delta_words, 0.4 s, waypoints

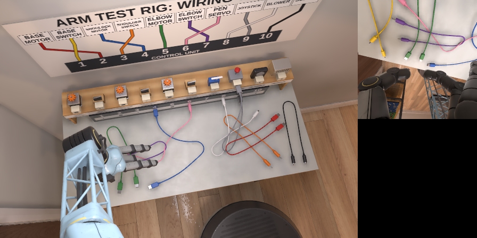R -201 1016 121, 14 98 -13, 89 -7 45, 30, tips 0 -28 157, 30 124 157, 0 25 160, -30 124 157. Base. Camera 1157, 0 96 30, 100 0 0

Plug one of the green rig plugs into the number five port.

R right 34 down 55 away 17 tipaway 0 open 1t500499500i500500500m500500500r500500500 B500500500
